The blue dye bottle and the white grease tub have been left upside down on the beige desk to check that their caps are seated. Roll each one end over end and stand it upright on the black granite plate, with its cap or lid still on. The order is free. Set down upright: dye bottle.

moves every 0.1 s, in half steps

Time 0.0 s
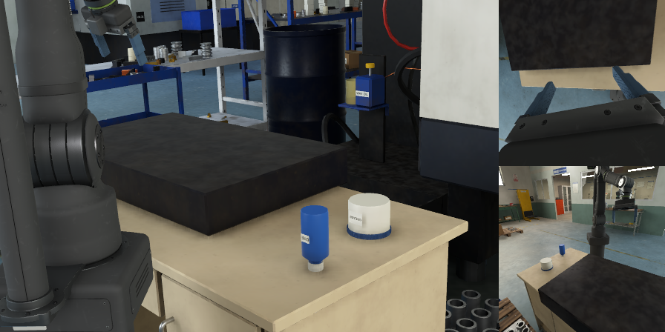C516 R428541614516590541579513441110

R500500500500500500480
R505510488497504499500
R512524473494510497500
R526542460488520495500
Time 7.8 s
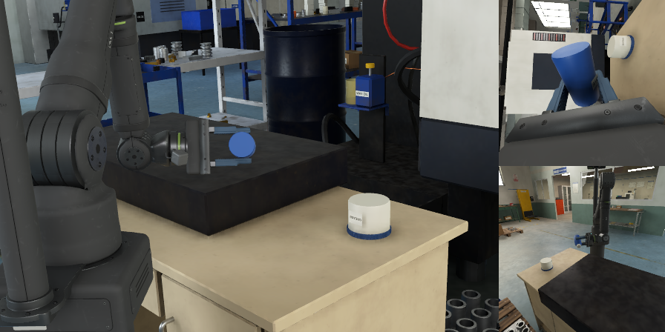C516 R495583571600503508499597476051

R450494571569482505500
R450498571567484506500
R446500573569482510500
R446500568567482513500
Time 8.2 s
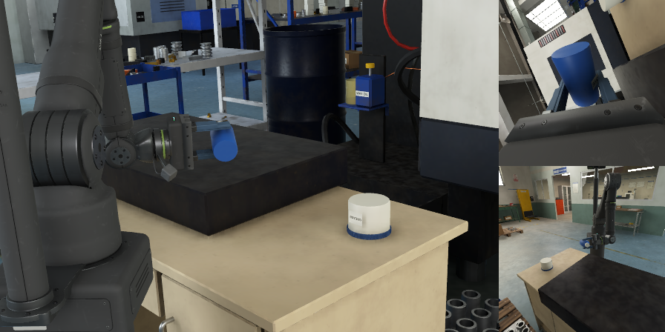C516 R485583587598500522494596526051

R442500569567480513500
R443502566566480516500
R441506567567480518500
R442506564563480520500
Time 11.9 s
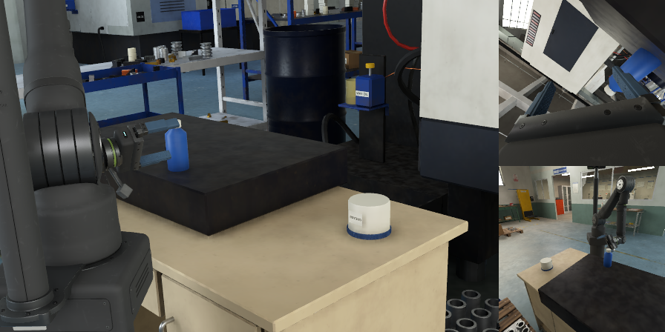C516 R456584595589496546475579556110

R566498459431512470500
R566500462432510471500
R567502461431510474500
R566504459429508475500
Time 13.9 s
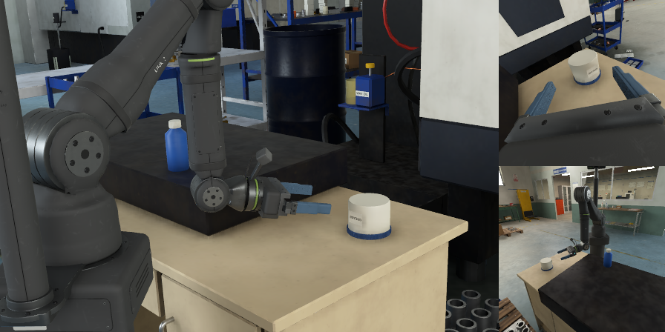C516 R532613564596520521521501402110

R525520504
R515512503
R507506501
hold
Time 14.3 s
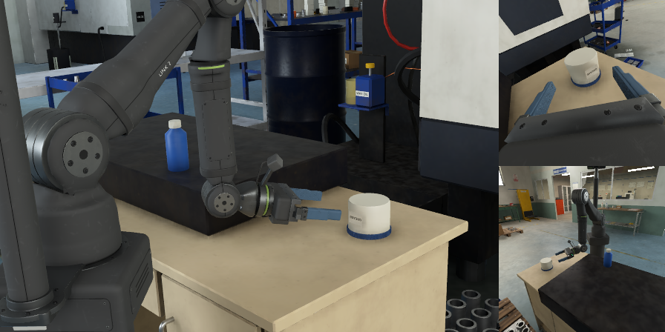C516 R537617565596521521521500402110

hold
R516506505
R535514510
R551522511
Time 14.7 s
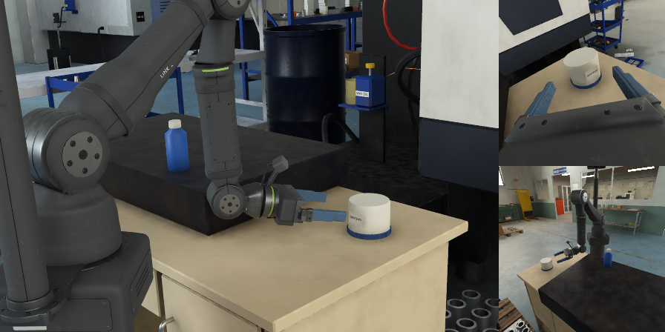C516 R541619566596521521521500402110

R560522513
R562522514
R561518515
R551514511
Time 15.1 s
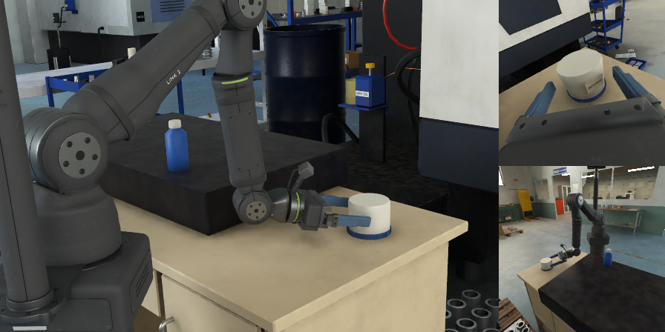C516 R554623568596521520521500402110

R542510509
R529506507
R518504504500498500472
R511502503
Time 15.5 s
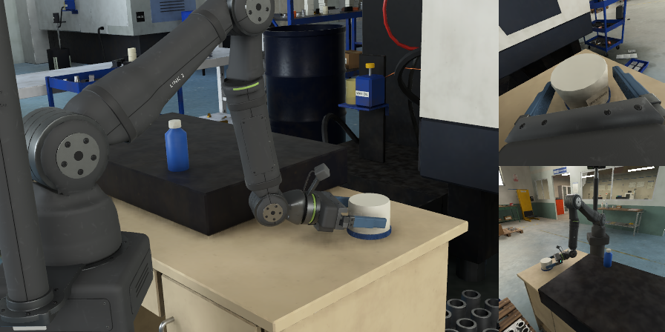C516 R561625570596521521521500402110

hold
R503500501
hold
R500500500
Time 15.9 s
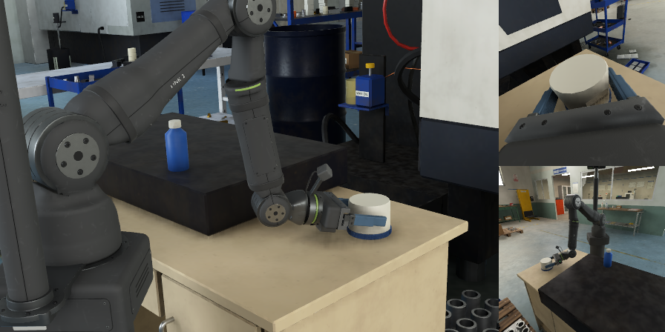C516 R562625570595521521522500402088

hold
R500500500500502500492
hold
hold
R500486500
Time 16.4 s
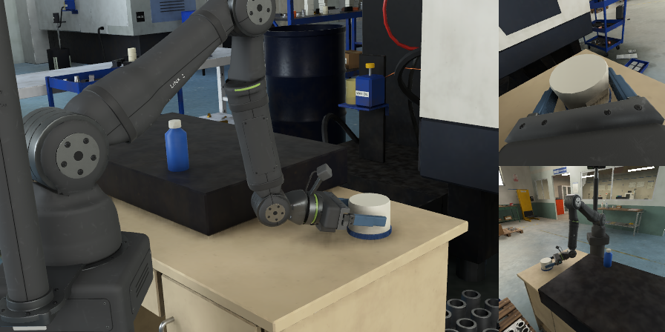C516 R562625570596521521521500402088

R500472500
R500460500
R500454500
R500460500
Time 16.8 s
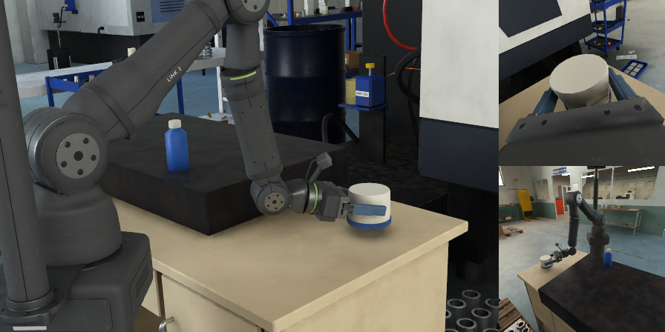C516 R562618570596521521521500402088

R500470500
R500482500
hold
hold
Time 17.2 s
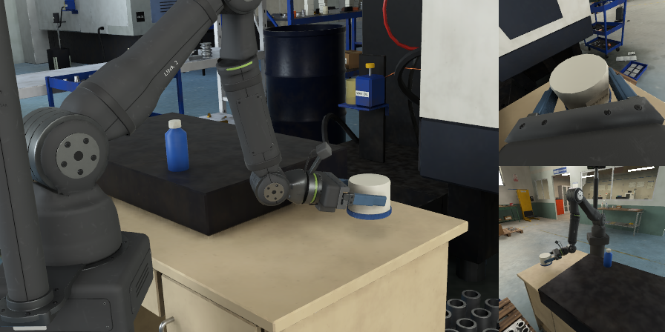C516 R562614570596521521521500402088

hold
R488476500
R477454499502500499500
R462432502506500499500
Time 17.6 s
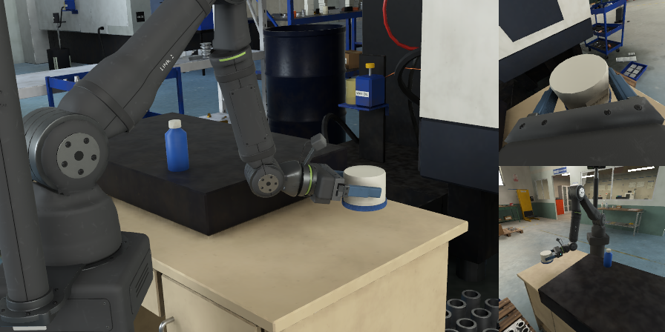C516 R559609570596521521521501402088

R452420508512500500500
R442410516519500501500
R438412525528500501500
R434416534536500503500
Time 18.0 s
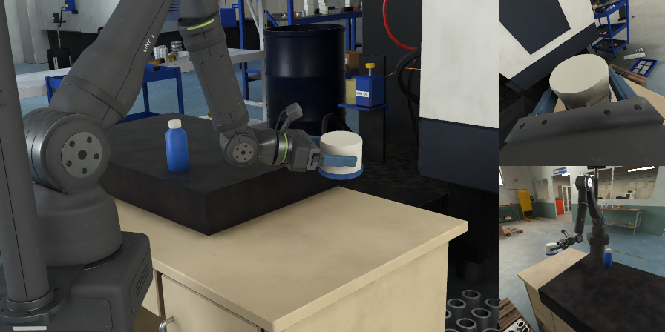C516 R545589574595518524521518404088

R432422542541500505500
R433430548547500506500
R430434555553498510500
R431442556555498513500
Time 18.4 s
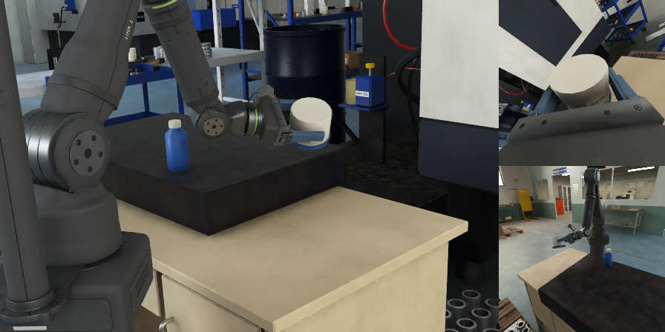C516 R531574585594514530519553417088

R428446560558498514500
R428452565559496516500
R428456565560496517500
R428462565559496520500
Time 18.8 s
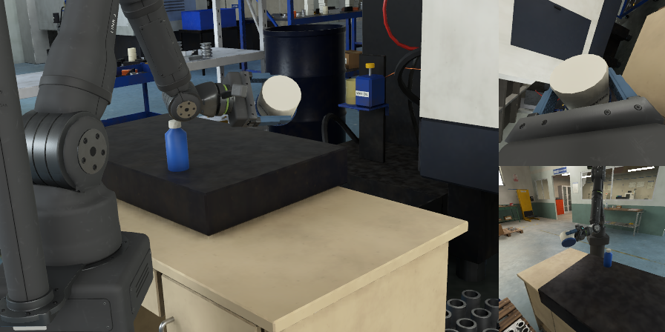C516 R515564599592511538511585449088

R426466566559494520500
R426472566558494523500
R424474565559494525500
R425478562557494525500
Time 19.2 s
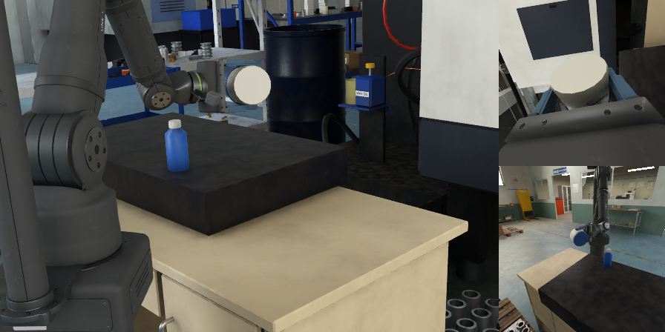C516 R499558613589508545496599491088

R421482564557494528500
R420488562555494529500
R418490559553494530500
R416494560553494530500
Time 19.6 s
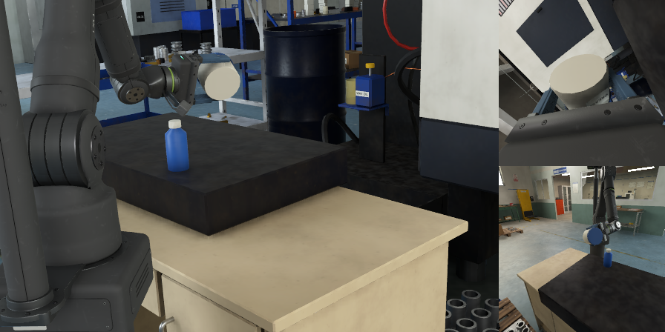C516 R481556626585507552473591531088

R414500559551494531500
R414506556550494532500
R414508554548492533500
R412516555548492533500
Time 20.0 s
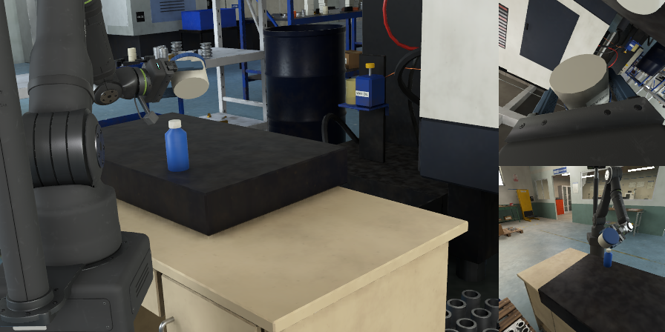C516 R462558639581507558452565559088

R412524551546494534500
R412534551543494533500
R415542549541494532500
R422554545535496531500
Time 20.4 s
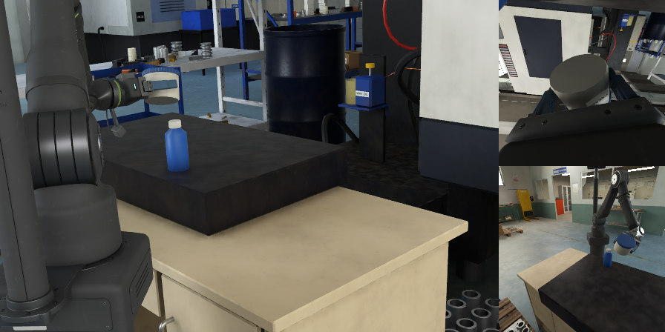C516 R445565649577507563439533572088

R429566541532496528500
R443578538529496523500
R457586533522496520500
R472584524514498513500
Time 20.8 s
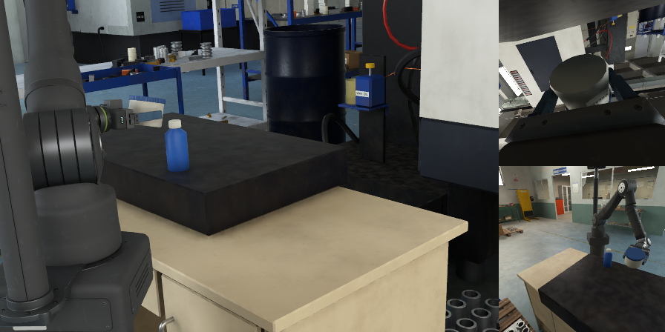C516 R432582657575507566434506574088

R487574514508498507500
R496564509
R501552506501500502500
R504536503
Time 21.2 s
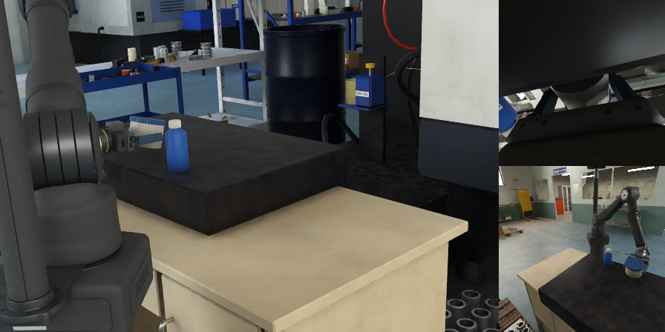C516 R431597660574507567433500574088

R502524499
R498518496
R496514497
R495512496
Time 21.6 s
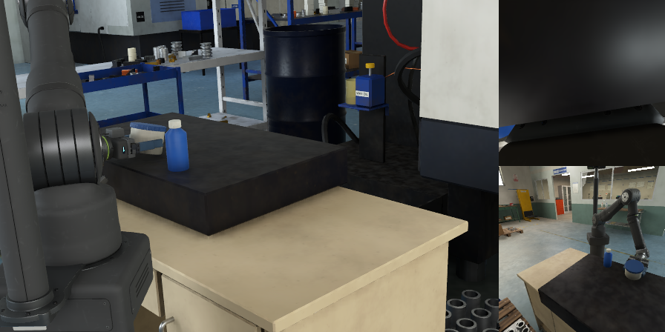C516 R431600659574506567433501575088

R495516496
R496514497
R499510498
R499506498500500500500
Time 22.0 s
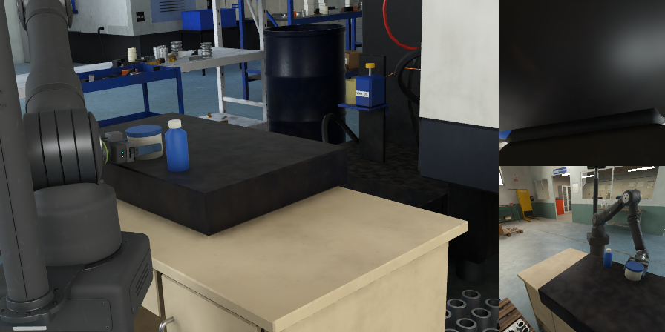C516 R430603659574506567433499574087

hold
hold
R500506500498500501523
hold
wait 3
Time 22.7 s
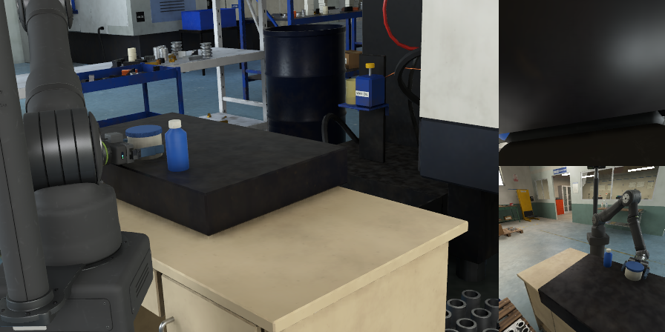C516 R430603659574507567433500574109

hold
R493498492
R479494478
R459486463
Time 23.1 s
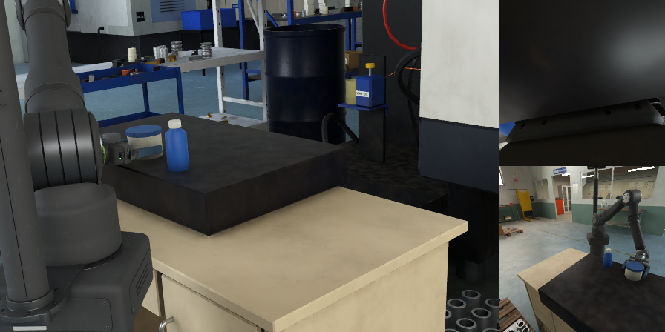C516 R429603657574507567433500574110

R446476452
R440466444
R439456442
R442448448
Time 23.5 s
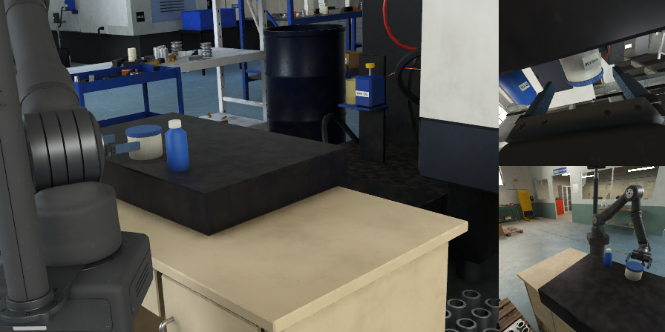C516 R415596645574507567433500574110

R451446456
R467454468
R477464479
R486476487
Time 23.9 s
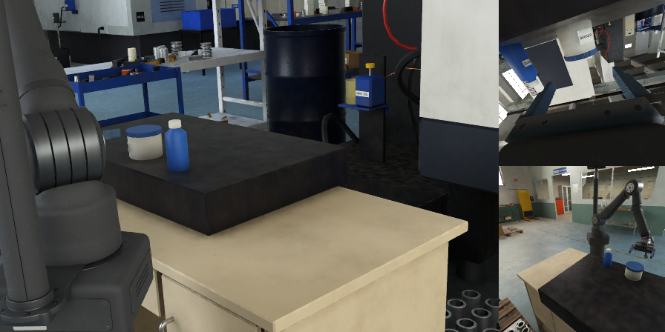C516 R407586638574507567433500574110

R494490494
hold
hold
hold
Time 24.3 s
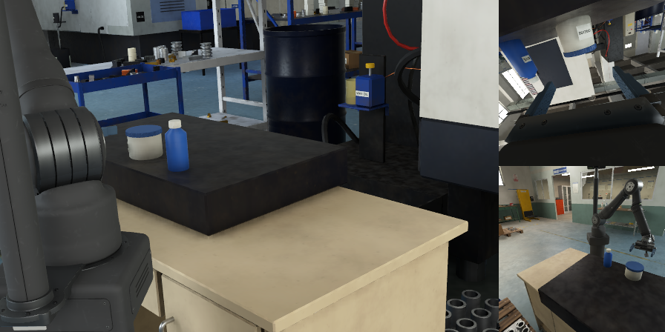C516 R406584637574507567433500574110

hold
hold
hold
hold
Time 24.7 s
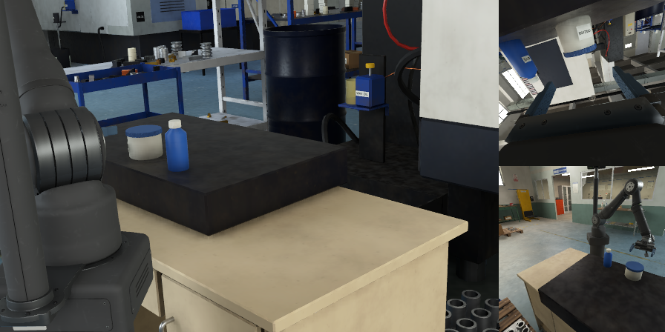C516 R406584637574507567433500574110

hold
hold
hold
hold
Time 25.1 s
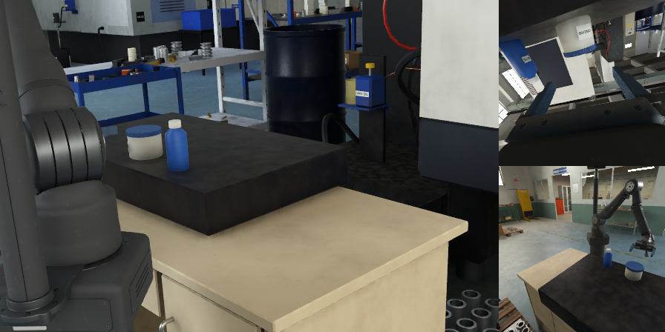C516 R406584637574507567433500574110

done
